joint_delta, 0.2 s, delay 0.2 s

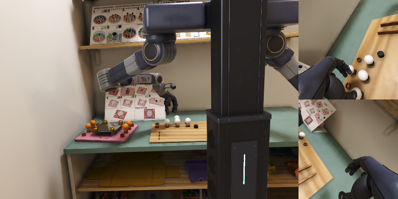R joints 89 45 -64 123 60 -85 -4, 417 -311 254, 14 3 -99, 96 26 14, 50, tips 15 14 124, 24 79 126, 6 79 125, -10 41 66, -22 39 60. L joints 47 67 -98 90 66 -46 0, 518 106 105, 0 0 -100, -70 72 0, 42, tips 15 -18 124, 23 -75 125, 6 -75 125, -10 -40 66, -21 -40 59. Torso joints 620. Base. Camera -800 316 460, 98 -6 -20, -8 -100 -6

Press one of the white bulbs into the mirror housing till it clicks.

R499501501501501499501499t500500500i501500500r500500500l500500500 L447495507499472494541501t500500500m500500500r500500500l500500500 B500500500
